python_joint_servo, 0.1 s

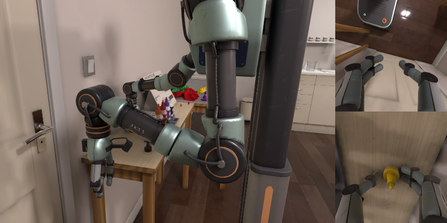R joints 31 23 43 20 -77 -27, 534 -458 20, 0 -1 -100, 98 18 0, 45, tips 0 -31 146, 12 30 146, -12 30 147. L joints -14 6 126 6 -112 -74, 328 253 135, 0 0 -100, -22 98 0, 34, tips 0 26 145, 12 -25 146, -12 -25 146. Torso joints 846. Base. Camera 29 759 513, 23 -93 -28, -97 -24 2
right.servo_j([0.533, 0.393, 0.759, 0.341, -1.337, -0.471])
right.gripper.move(0.045)
right.move_thumb(0.000, -0.031, 0.146)
right.move_index(0.012, 0.030, 0.146)
right.move_middle(-0.012, 0.030, 0.147)
left.servo_j([-0.238, 0.101, 2.200, 0.106, -1.962, -1.286])
left.gripper.move(0.034)
left.move_thumb(0.000, 0.026, 0.145)
left.move_index(0.012, -0.025, 0.146)
left.move_middle(-0.012, -0.025, 0.146)
torso.move(0.846)
base.move(0.000, 0.000, 0.000)

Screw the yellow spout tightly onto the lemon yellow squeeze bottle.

right.servo_j([0.532, 0.393, 0.762, 0.340, -1.338, -0.470])
right.gripper.move(0.043)
right.move_thumb(0.000, -0.028, 0.146)
right.move_index(0.012, 0.028, 0.147)
right.move_middle(-0.012, 0.028, 0.147)
left.move_middle(-0.012, -0.026, 0.146)
